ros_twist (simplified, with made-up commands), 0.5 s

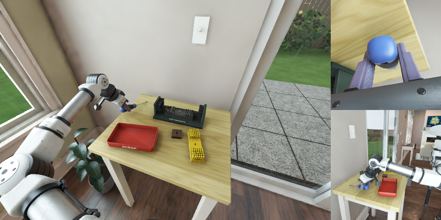R 870 43 55, 30 -35 -89, 77 64 0, 33. Base. Head -14 38. Camera 253 -21 504, 76 -19 -62, -25 -97 0

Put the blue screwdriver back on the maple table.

twist: {linear: {x: -0.005, y: 0.007, z: -0.066}, angular: {x: 0.00, y: 0.00, z: 0.00}}
gripper: {position: 0.030}
cmd_vel: {linear: {x: 0.000, y: 0.000}, angular: {z: 0.000}}
head: {pan: 0.00, tilt: 0.00}
